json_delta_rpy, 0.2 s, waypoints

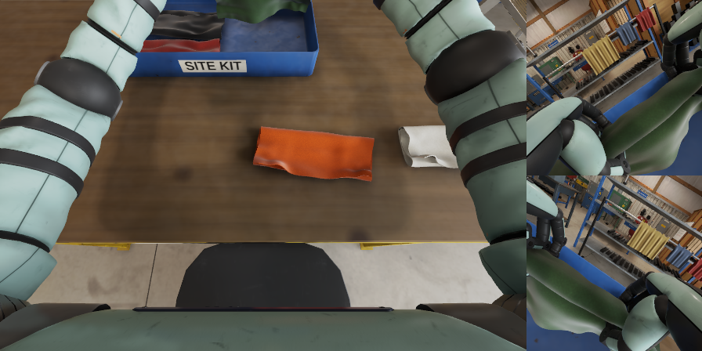R 748 -46 124, 15 28 -95, 99 0 15, 0, tips 14 32 90, 15 48 91, 5 38 53. L 746 58 125, 18 -26 -95, -98 -2 -18, 3, tips 12 -28 92, 15 -48 91, 6 -38 50. Base. Head 0 55. Camera 181 0 393, 37 0 -93, 0 -100 0

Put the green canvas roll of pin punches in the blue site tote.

{"right": {"position": {"x": 10.6, "y": 0.3, "z": -11.8}, "rotation": {"roll": 0.0, "pitch": -0.4, "yaw": -0.1}, "thumb": {"thumb_x": 2.8, "thumb_y": 14.0, "thumb_z": -8.1}, "index": {"index_x": 2.8, "index_y": -12.8, "index_z": -8.4}, "middle": {"middle_x": 0.0, "middle_y": -0.8, "middle_z": 0.8}}, "left": {"position": {"x": 10.9, "y": -1.0, "z": -10.5}, "rotation": {"roll": -0.2, "pitch": -0.3, "yaw": 0.2}, "grip": 0.01, "thumb": {"thumb_x": 4.4, "thumb_y": -19.2, "thumb_z": -12.1}, "index": {"index_x": 3.0, "index_y": 11.8, "index_z": -8.1}, "middle": {"middle_x": -0.1, "middle_y": 0.5, "middle_z": 2.2}}, "base": {"forward": 0.1, "left": 0.0, "turn_left": 0.0}}
